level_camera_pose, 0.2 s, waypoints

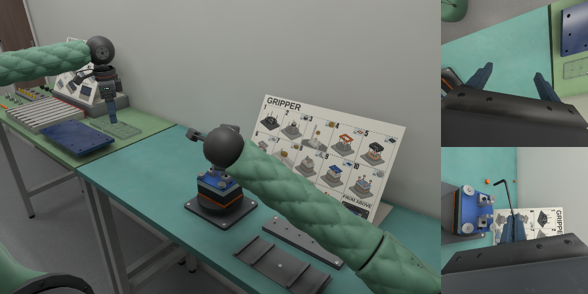R 1 441 838, 5 48 88, 19 -87 46, 3. L -378 423 1087, 0 100 0, -29 0 96, 88. Camera 1487, -2 46 89, 100 5 0
R500610459505548588519413546003 L405606522500600500471500596088

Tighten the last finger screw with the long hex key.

R501608459505548588519413546000
